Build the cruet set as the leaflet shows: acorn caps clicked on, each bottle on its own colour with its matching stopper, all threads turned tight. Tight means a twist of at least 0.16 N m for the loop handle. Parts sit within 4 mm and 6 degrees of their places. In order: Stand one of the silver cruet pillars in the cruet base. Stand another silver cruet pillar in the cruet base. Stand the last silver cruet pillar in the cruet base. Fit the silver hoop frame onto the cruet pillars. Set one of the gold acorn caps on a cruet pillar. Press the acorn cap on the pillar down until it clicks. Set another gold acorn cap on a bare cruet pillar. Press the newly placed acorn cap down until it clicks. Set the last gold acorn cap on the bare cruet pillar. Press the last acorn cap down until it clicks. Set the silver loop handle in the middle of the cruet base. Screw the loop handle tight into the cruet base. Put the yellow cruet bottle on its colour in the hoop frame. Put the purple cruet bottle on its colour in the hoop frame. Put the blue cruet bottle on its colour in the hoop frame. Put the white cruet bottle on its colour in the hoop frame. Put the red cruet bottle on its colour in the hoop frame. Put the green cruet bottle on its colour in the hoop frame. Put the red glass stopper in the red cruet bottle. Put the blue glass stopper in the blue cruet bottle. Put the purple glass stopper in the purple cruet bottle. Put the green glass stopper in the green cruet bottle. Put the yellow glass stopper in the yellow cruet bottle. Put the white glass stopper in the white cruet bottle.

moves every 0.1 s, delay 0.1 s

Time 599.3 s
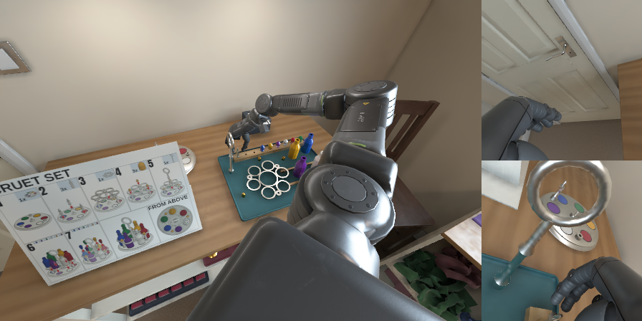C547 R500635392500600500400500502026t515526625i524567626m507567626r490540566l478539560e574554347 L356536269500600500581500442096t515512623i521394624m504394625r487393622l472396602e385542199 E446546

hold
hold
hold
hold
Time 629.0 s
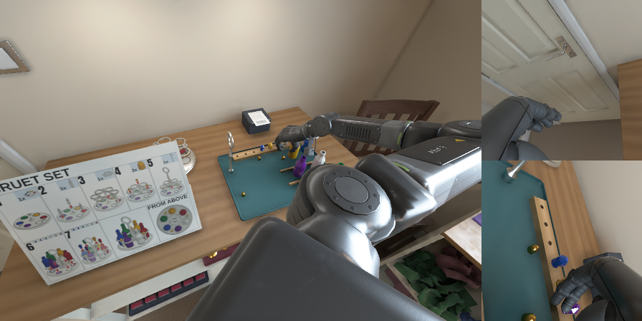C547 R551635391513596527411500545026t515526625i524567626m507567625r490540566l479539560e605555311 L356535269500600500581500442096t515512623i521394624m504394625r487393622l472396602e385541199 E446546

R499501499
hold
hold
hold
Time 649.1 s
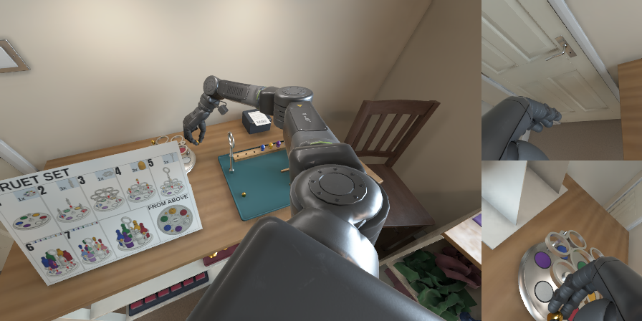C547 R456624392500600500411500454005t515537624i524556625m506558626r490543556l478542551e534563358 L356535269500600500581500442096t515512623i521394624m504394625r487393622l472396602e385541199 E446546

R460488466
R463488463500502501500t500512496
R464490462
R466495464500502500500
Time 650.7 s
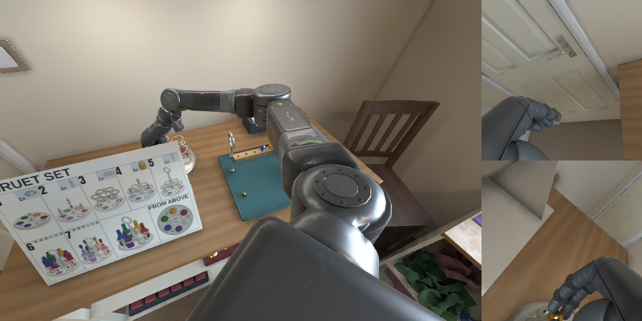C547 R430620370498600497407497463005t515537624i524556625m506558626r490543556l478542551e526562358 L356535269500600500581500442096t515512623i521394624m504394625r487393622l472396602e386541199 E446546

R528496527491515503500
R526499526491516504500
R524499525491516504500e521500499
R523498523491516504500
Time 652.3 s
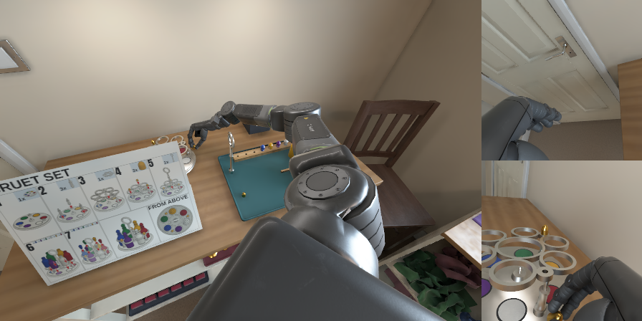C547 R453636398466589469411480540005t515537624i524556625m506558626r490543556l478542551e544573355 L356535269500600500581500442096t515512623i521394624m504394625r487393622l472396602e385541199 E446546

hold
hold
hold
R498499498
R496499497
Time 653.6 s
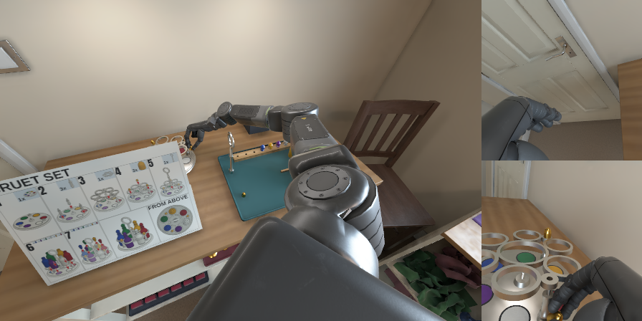C547 R450636397466589469411480540005t515537624i524556625m506558626r490543556l478542551e542573355 L356535269500600500581500442096t515512623i521394624m504394625r487393622l472396602e385541199 E446546

hold
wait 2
R501498498
hold
Rt499511496i499495498m500492496
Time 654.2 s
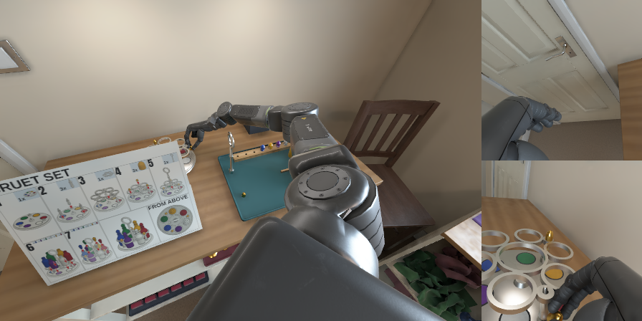C547 R450636397466589469411480540005t515537624i524556625m506558626r490543556l478542551e543573355 L356535269500600500581500442096t515512623i521394624m504394625r487393622l472396602e385541199 E446546

hold
hold
R502499499
R504498500
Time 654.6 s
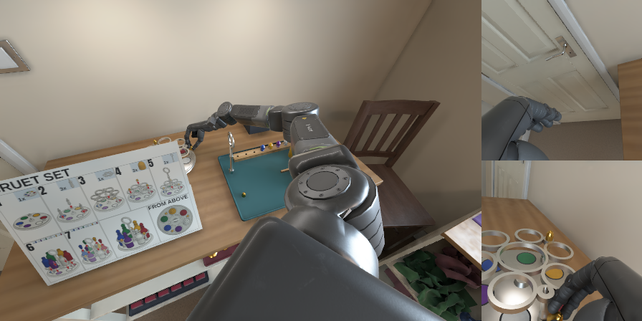C547 R450636397466589469411480540005t514537624i524555625m506558625r490543556l478542551e543573355 L356535269500600500581500442096t515512623i521394624m504394625r487393622l472396602e385541199 E446546

R505498500
R506498501
R507497501
R510495502
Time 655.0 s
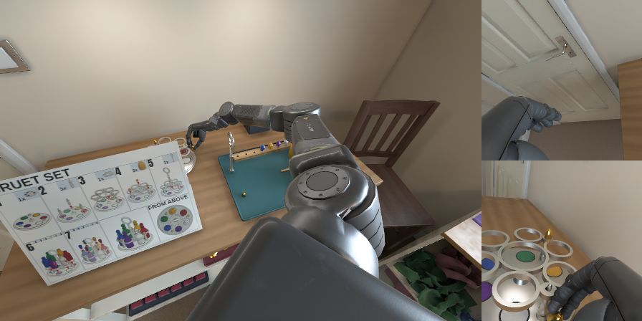C547 R452636397466589469411480540005t514537624i524555625m506558625r490543556l478542551e544573355 L356535269500600500581500442096t515512623i521394624m504394625r487393622l472396602e385541199 E446546

R511492502
R510490502
R505492501
R502496500
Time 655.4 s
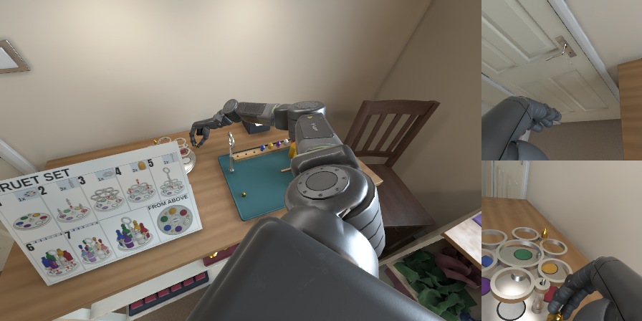C547 R456633399466589469411480540005t514537624i524555625m506558625r490543556l478542551e547571355 L356535269500600500581500442096t515512623i521394624m504394625r487393622l472396602e385541199 E446546

hold
hold
R498488497504496496500
R497479496509493493500e498482505
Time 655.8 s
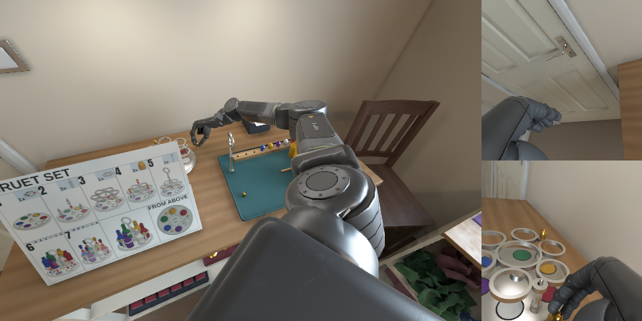C547 R456631399469590470409481538005t514537624i524555625m506558625r490543556l478542551e547570355 L356535269500600500581500442096t515512623i521394624m504394625r487393622l472396602e385541199 E446546

R495475496512492491500
R495478496512491491500t501512497
R491482494511491491500
R487487492511491491500
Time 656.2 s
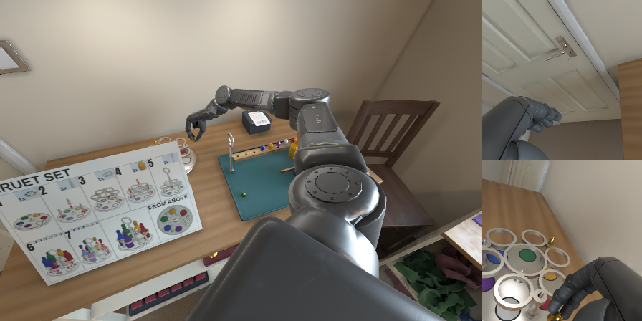C547 R454623398484597483403488523005t515537625i524555625m506558625r490543556l478542551e545563357 L356535269500600500581500442096t515512623i521394624m504394625r487393622l472396602e385541199 E446546

R483491491512491490500
R481496489511491491500
R482502490509493493500
R486506491506495495500
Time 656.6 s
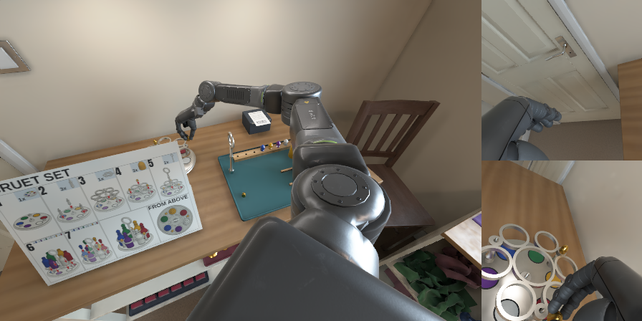C547 R447622395498600497401498510005t515537625i524556625m506558625r490543556l478542551e539561358 L356535269500600500581500442096t515512623i521394624m504394625r487393622l472396602e385541199 E446546

R492504495
R498501498501499499500
R500499499501500500500
hold
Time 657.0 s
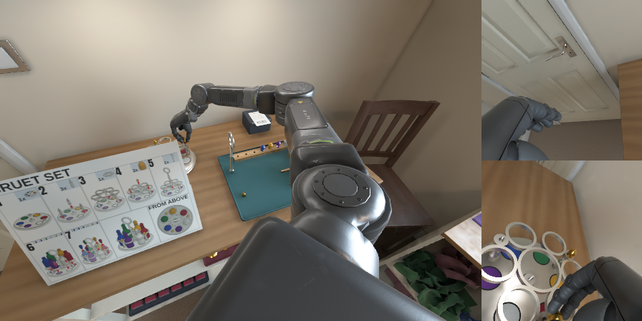C547 R445624394500600500400500508005t515537625i524556625m506558625r490543556l478542551e536561358 L356535269500600500581500442096t515512623i521394624m504394625r487393622l472396602e385541199 E446546

hold
R500499498
R500501497
R500503497
R500504498
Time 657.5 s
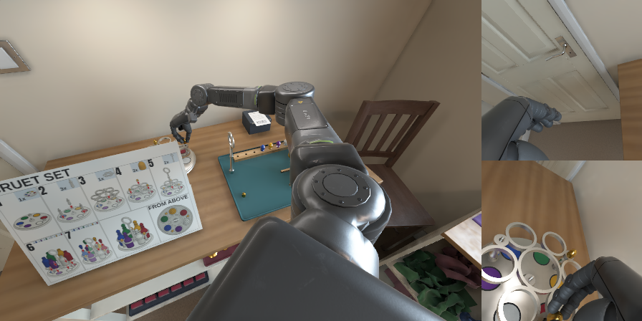C547 R445624394500600500400500508005t515537625i524556625m506558625r490543556l478542551e536561358 L356535269500600500581500442096t515512623i521394624m504394625r487393622l472396602e385541199 E446546

R499503499
R499503500
R499503500
R500503499
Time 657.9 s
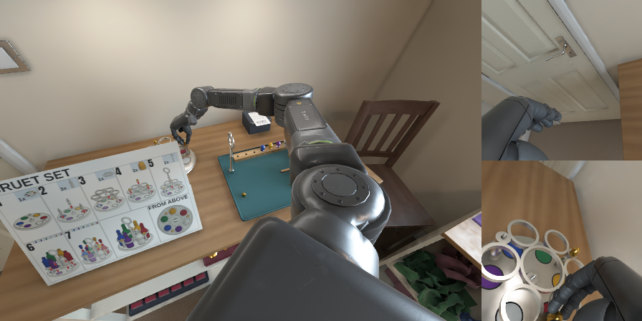C547 R444626394500600500400500508005t515537625i524556625m506558625r490543556l478542551e535562358 L356535269500600500581500442096t515512623i521394624m504394625r487393622l472396602e385541199 E446546

R501502498
R501502498
hold
R500498499
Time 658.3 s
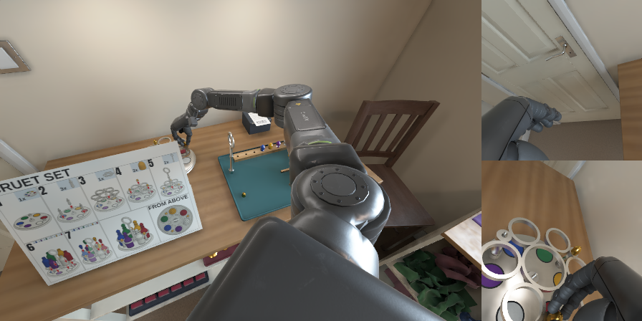C547 R444627394500600500400500508005t515537625i524556625m506558625r490543556l478542551e535563358 L356535269500600500581500442096t515512623i521394624m504394625r487393622l472396602e385541199 E446546

hold
hold
Rt500513495m500493497
hold
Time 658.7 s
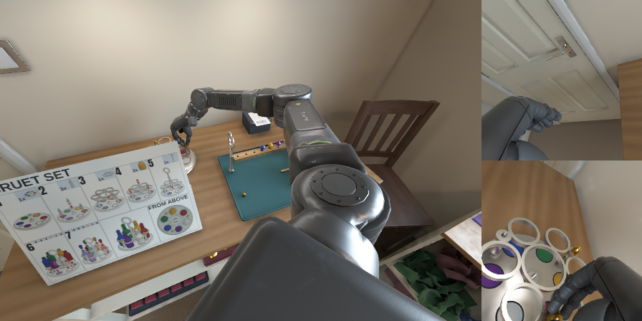C547 R444627394500600500400500508005t515537625i524556625m506558625r490543556l478542551e535562358 L356535269500600500581500442096t515512623i521394624m504394625r487393622l472396602e385541199 E446546

hold
R500499498500499500500t500508498i499497499m500496498
R500499498500498500500t500501500i500499500m500499500
R500498499500498500500t500499500i500501500m500501500
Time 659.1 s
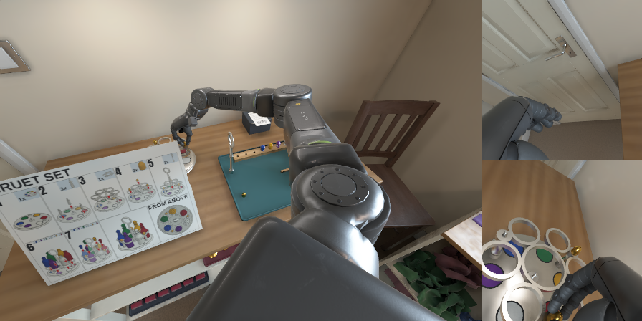C547 R444627394500600500400500507005t515537625i524556625m506558626r490543556l478542551e535563358 L356535269500600500581500442096t515512623i521394624m504394625r487393622l472396602e385541199 E446546

R500497499500498500500t500499500i500502500m500501500
R500494499t500498500i500502500m500502500
R500489499t500498500i500503500m500503500
R500485499500502500500t500492499i500507500m500507499r500499502l500499502
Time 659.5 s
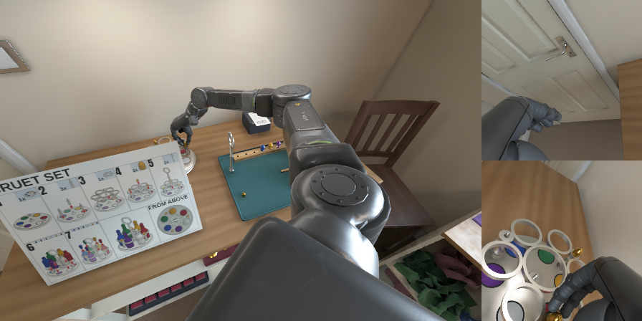C547 R444626394500600500400500505010t515534625i524558625m506560626r490543556l478542551e535562358 L356535269500600500581500442096t515512623i521394624m504394625r487393622l472396602e385541199 E446546

R499485499500503500500t500494499m500505499r500499504
Rr501497504l501498505
R500496499r500499506l501499503
Rr500500504l501498503
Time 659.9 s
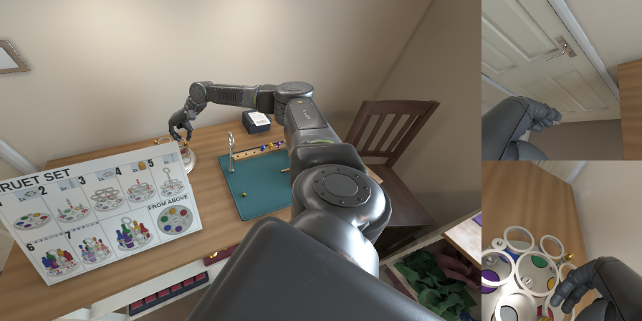C547 R444622394500600500400500507022t515528624i524564625m506566625r490541559l478540554e536561359 L356535269500600500581500442096t515512623i521394624m504394625r487393622l472396602e385541199 E446546

Rr500500504l501499503
Rt500502500i500498500m501498500r500500503l501499504
R500499499t500504500i500496500m501496500l500500503
R500500499m500496500r500500501
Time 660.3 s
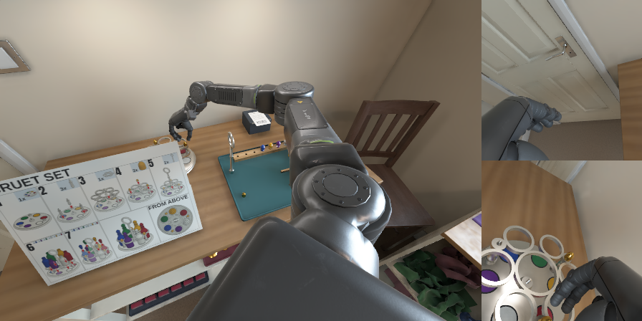C547 R444622394500600500400500507020t515529624i524564625m506565625r490541565l479539559e536561358 L356535269500600500581500442096t515512623i521394624m504394625r487393622l472396602e385541199 E446546

Rt500504500i500496500m500496500
R500501498t500503500i500496500m500496500
R500501498t500503500i500496500m500496500
R500501499t500503500i500496500m500495500
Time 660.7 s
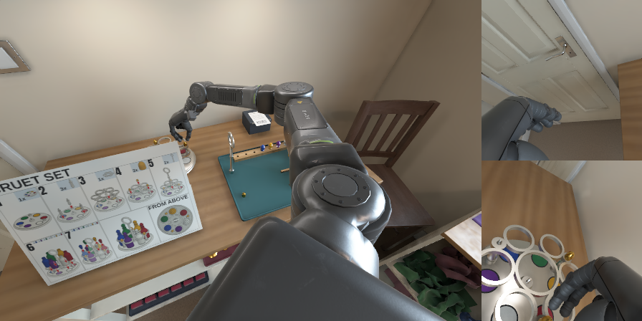C547 R444623394500600500400500507010t515534624i524559625m507559625r490541566l478539560e536561358 L356535269500600500581500442096t515512623i521394624m504394625r487393622l472396602e385541199 E446546

R500500499t500503500i500496500m500495500
R500501499t500503500i500496500m500495500
R500503499t500504500i500495500m500495500
R500505499
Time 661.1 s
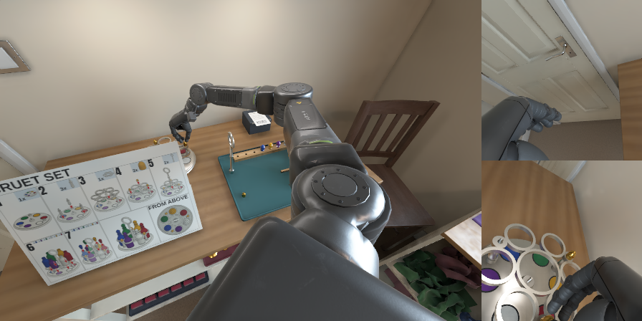C547 R444624394500600500400500507001t515537624i524554625m506553625r490541566l478539560e535562358 L356535269500600500581500442096t515512623i521394624m504394625r487393622l472396602e385541199 E446546

R500506498t500504500
R501507498t500500499
R501507498t501506498i499497499m500497499r500500499l501500499
hold
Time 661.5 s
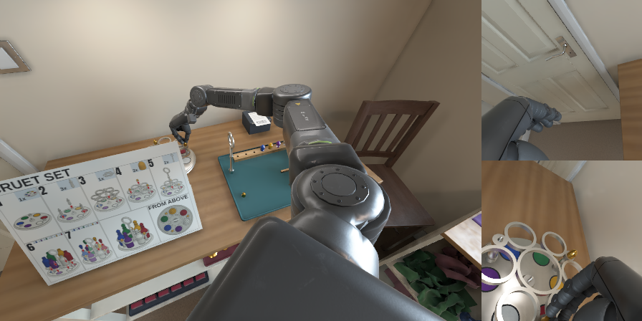C547 R443625395499600500400499508000t515539624i524551625m506551625r490541566l478539560e535563359 L356535269500600500581500442096t515512623i521394624m504394625r487393622l472396602e385541199 E446546

Rr500500498l500501498
hold
R502507498
R502509498
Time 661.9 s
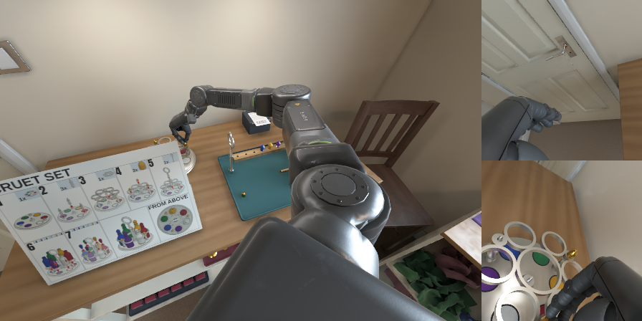C547 R443625395499600500400499508000t516539624i524550625m507551625r490541564l478540558e534563359 L356535269500600500581500442096t515512623i521394624m504394625r487393622l472396602e385541200 E446546

R503512498
R503514497
R503515497
R503515497
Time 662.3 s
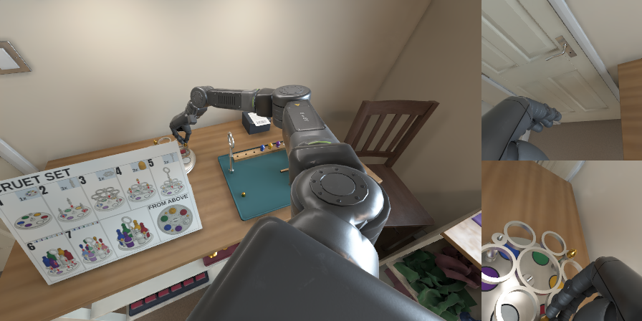C547 R443626395498600501400498508000t516539624i524550625m507550625r490541564l478540558e534563359 L356535269500600500581500442096t515512623i521394624m504394625r487393622l472396602e385541200 E446546

hold
hold
R502511497
R502507497
R501500498
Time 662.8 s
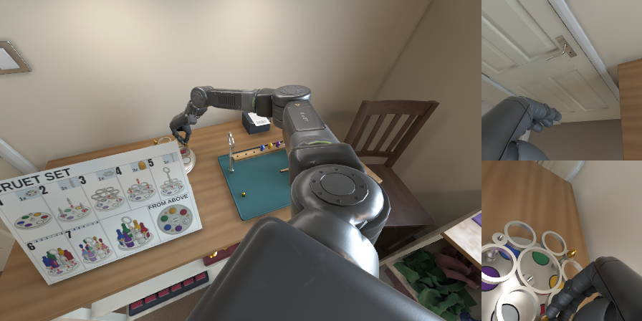C547 R443625395499600501400499508000t516539624i524550625m507551625r490541564l478540558e534563359 L356535269500600500581500442096t515512623i521394624m504394625r487393622l472396602e385541200 E446546

R501494498
R501487498
R501482498t500505498i499498499r500500499
R501487498t500506498i499497499m499497498
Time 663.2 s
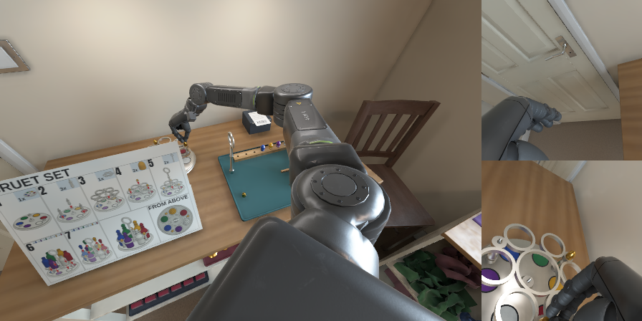C547 R444621394500600500400500507000t516541623i524550625m507550625r490541564l478540558e536561358 L356535269500600500581499442096t515512623i521394624m504394625r487393622l472396602e386541199 E446546

R500494498t500507498l501500499
Rt501508497i499496498m499496498
Rt501509497r500500499
Rt501510497i498495498m500495498
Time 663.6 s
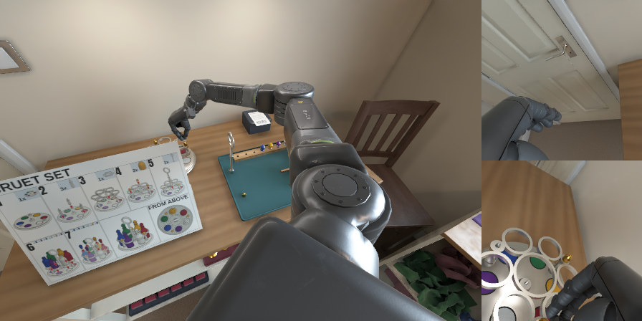C547 R444620394500600500400500507000t515542623i524550625m506549624r490540563l479540557e536561358 L356535269500600500581500442096t515512623i521394624m504394625r487393622l472396602e385541199 E446546

Rt501507498i499496499m500497499r500500497l500500498
R505497491t501504498i499498499m500499499r500500498
R512494479t500496500i500506500m500507500r500500501l500500501e520492499
R518494468t500488501i501514501m500515501r500501504l500499504e530489497
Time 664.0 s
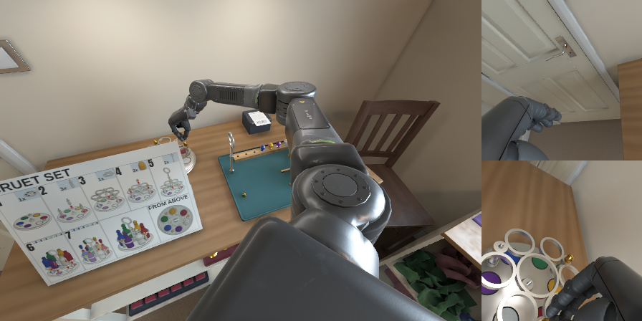C547 R445620392500600500400500507000t515542623i524550625m506550625r490540561l479540555e537561358 L356535269500600500581500442096t515512623i521394624m504394625r487393622l472396602e386541199 E446546

R523498459500499500500t500485501i501516501m500517501r500500504
R525502455i500511500l500500502
R526503455499499500500m500505500r500500502l500500501
R529504456499498500500r500500501
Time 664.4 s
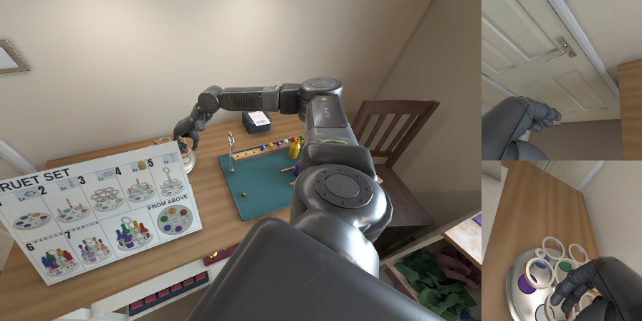C547 R456620373500600500400500506025t515527624i524566625m506567625r490540565l478539559e554557355 L356535269500600500581500442096t515512623i521394624m504394625r487393622l472396602e385541199 E446546

R533505459i500501500
R536504463500498500500
R539504466
R542504471
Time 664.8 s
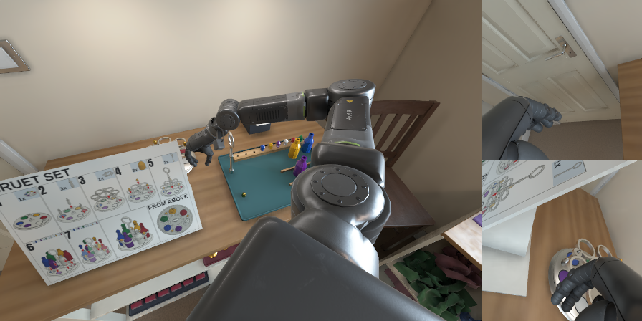C547 R471622358499600501400499504026t515526624i524567625m506567625r490540566l478539560e570554349 L356535269500600500581500442096t515512623i521394624m504394625r487393622l472396602e385541199 E446546

R545505475499499499500
R547504478499498499500
R548504481500498500500e536487468
R547508483e535487466
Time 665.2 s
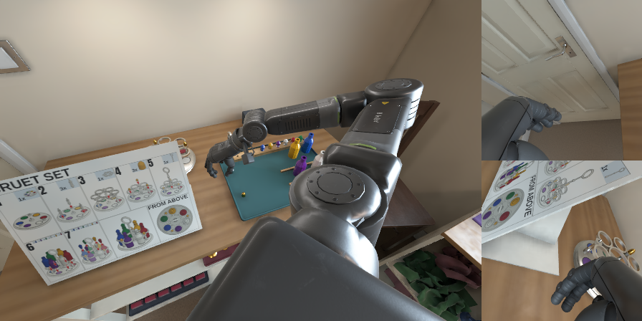C547 R488624350500600500400500502026t515526624i524567625m506567625r490540566l478539560e582550341 L356535269500600500581500442096t515512623i521394624m504394625r487393622l472396602e385541199 E446546

R544515484e527487470
R536522487e516490480
R522526492e504497494
R510522496
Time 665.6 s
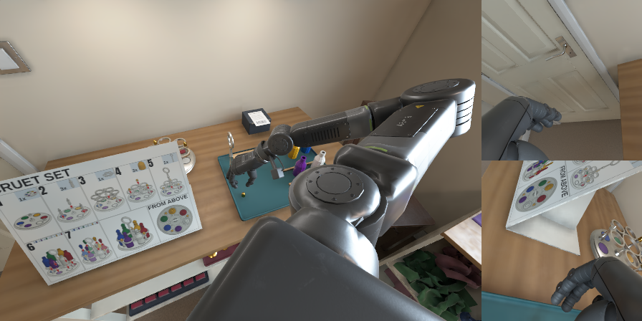C547 R506633344499600500400499502026t515526624i524567625m506567625r490540566l478539560e594545329 L356535269500600500581500442096t515512623i521394624m504394625r487393622l472396602e385541200 E446546

R502511499
hold
R499499499
hold
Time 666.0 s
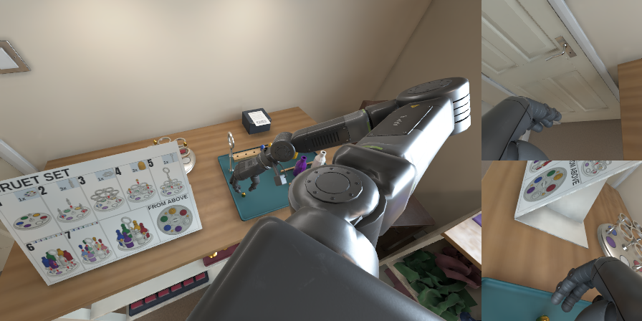C547 R507636344500600500400500502026t515526624i524567625m506567625r490540566l478539560e593545329 L356535269500600500581500442096t515512623i521394624m504394625r487393622l472396602e385541199 E446546

R500503499
R499511499500499499500
R499516499
R498517499
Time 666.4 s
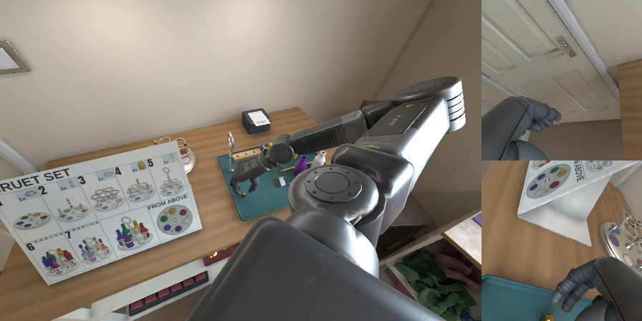C547 R506640344500600500400500501026t515526624i524567625m506567625r490540566l478539560e591546332 L356535269500600500581500442096t515512623i521394624m504394625r487393622l472396602e385541200 E446546

R499513499
hold
hold
hold
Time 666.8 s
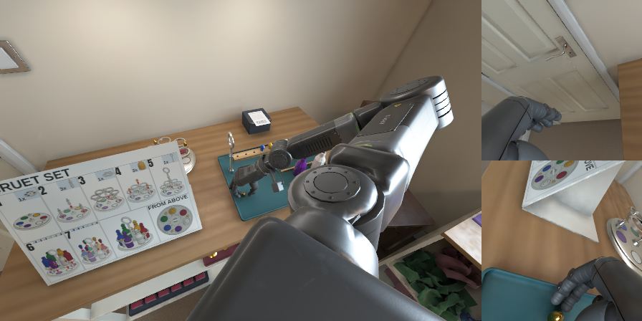C547 R506644343501600500400501501026t515526624i524567625m506567625r490540566l478539560e590547334 L356535269500600500581500442096t515512623i521394624m504394625r487393622l472396602e385541199 E446546

hold
hold
R499500500
hold
hold
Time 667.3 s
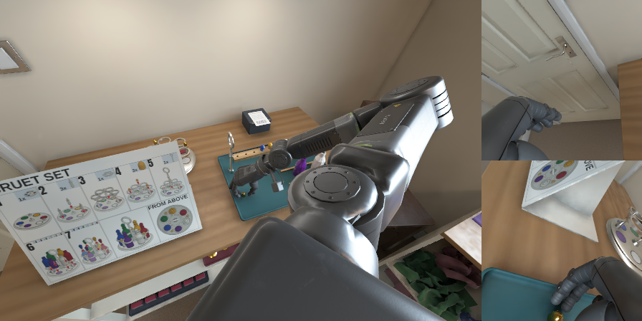C547 R506644344500600500400500501026t515526624i524567625m506567625r490540566l478539560e589547334 L356535269500600500581500442096t515512623i521394624m504394625r487393622l472396602e385541199 E446546

R499499499
hold
Rt500502500i500498500m500497500
Rt500504500i500496500m500495500
Ri500495500m500495500
Rt499504500i500495500m500495500
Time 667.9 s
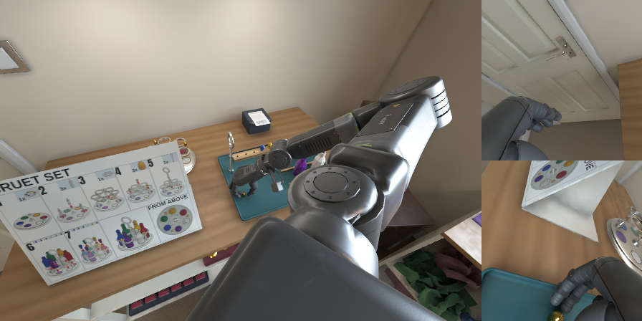C547 R506644344500600500400500501020t516529624i524564625m506564625r490540566l478539560e589547334 L356535269500600500581500442096t515512623i521394624m504394625r487393622l472396602e385541199 E446546

Rt499503500i500495500m500495500
Rt500503500i500495500m500495500
Rt500504500i500495500m500495500
Rt500504500i500495500m500494500
